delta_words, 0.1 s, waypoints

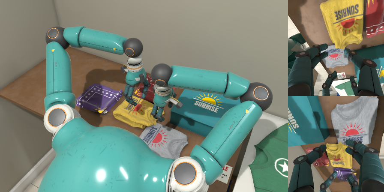R 86 746 724, 12 96 24, -63 26 -73, 49, tips 0 -34 145, 12 33 147, -12 33 147. L -23 745 796, 7 99 -8, 75 0 66, 40, tips 0 29 145, 12 -28 147, -12 -28 146. Base. Camera 897, 0 68 74, 100 0 0

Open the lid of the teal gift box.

R right 4 down 1 away 4 tipaway 2 ccw 2 tipright 2 open 1t500500500i500500500m500500500 L open 1t500500500i500500500m500500500 B500500500
